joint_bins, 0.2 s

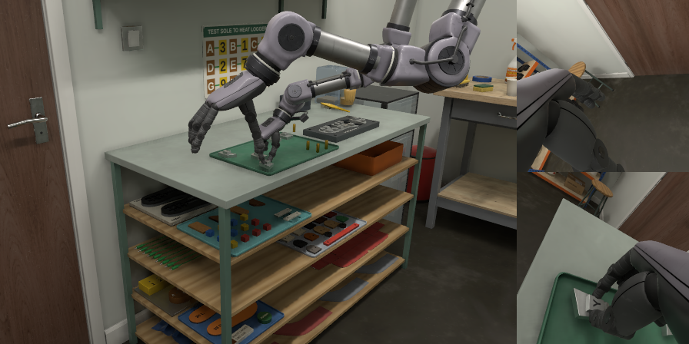R joints 5 -1 70 25 -41 -41, 481 -201 886, 5 4 -100, 89 45 6, 4, tips 14 32 124, 21 59 126, 5 44 67, -11 40 59, -27 38 54. L joints 22 22 85 23 -70 -2, 593 424 1133, 0 0 -100, -100 0 0, 96, tips 15 12 123, 26 -105 124, 5 -106 125, -16 -106 122, -40 -102 103. Torso joints 727. Base. Camera 579 1264 1389, -5 -94 -35, -100 5 1

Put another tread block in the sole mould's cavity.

123 127 146 122 116 136 0 128 128 128 128 128 128 128 128 127 128 129 127 128 128 127 128 128 128 128 128 128 255 128 128 128 128 128 128 128 128 128 128 128 128 128 128 128 128 128 128 128
